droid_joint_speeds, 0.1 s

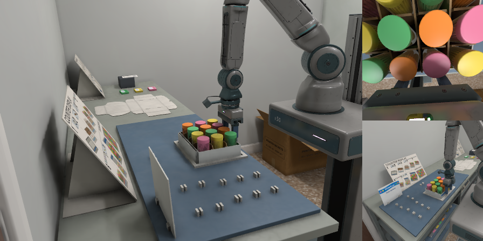R joints 28 33 3 143 -26 4 2, 333 -126 43, 0 0 -100, -3 -100 0, 60. Torso joints 616. Camera 827 777 467, -30 -90 -32, -94 34 -5

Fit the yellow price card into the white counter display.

[-0.02, 0.00, -0.01, 0.00, 0.00, 0.00, 0.00, 0.31, 0.000]
